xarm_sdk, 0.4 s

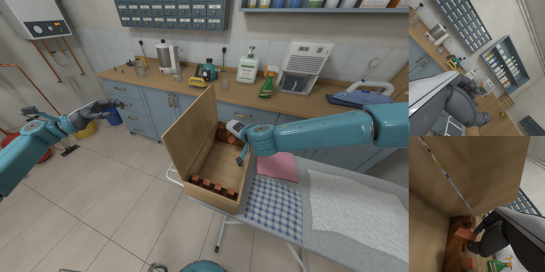R 581 -81 1001, 53 -19 -83, 69 67 28, 8, tips 15 31 124, 15 63 125, 7 45 63. L 509 356 1147, -3 -99 13, -100 3 0, 47, tips 15 -16 124, 21 -78 126, 4 -78 125. Base. Head 6 43. Camera 141 8 1397, 73 7 -68, 10 -99 0
right.set_servo_cartesian([581.2, -81.5, 1001.0, 161.1, 29.0, 124.5])
right.set_gripper_position(73)
right.move_thumb(15.3, 30.8, 124.2)
right.move_index(15.5, 62.9, 125.1)
right.move_middle(6.8, 45.2, 63.2)
left.set_servo_cartesian([509.3, 356.2, 1147.4, -1.0, -82.6, 89.5])
left.set_gripper_position(413)
left.move_thumb(15.5, -16.0, 124.1)
left.move_index(21.0, -77.8, 125.5)
left.move_middle(4.2, -77.5, 125.4)
base.move(0.0, 0.0, 0.0)
head.move(5.8, 43.1)

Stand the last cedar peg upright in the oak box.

right.set_servo_cartesian([588.3, -85.6, 1003.9, 165.1, 40.4, 137.2])
right.set_gripper_position(0)
right.move_thumb(16.2, 40.7, 121.6)
right.move_index(17.3, 52.5, 122.2)
right.move_middle(6.8, 45.2, 63.1)
left.set_servo_cartesian([509.1, 356.3, 1147.6, -1.1, -82.6, 89.6])
left.set_gripper_position(412)
left.move_thumb(15.5, -15.6, 124.1)
left.move_index(20.9, -78.4, 125.1)
left.move_middle(4.2, -77.4, 125.4)
base.move(-0.1, -0.2, 0.0)
